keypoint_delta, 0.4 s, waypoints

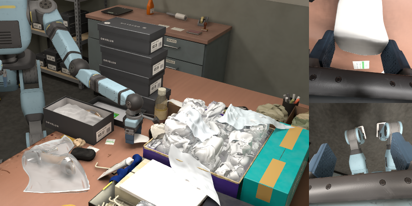R -688 719 1509, 0 100 0, -97 0 -23, 94. L -56 918 1435, -1 100 -1, -32 -1 -95, 80. Camera 963, 2 46 89, 100 -4 0

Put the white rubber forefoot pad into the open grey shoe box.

R500500500 L487433502503500500486502495
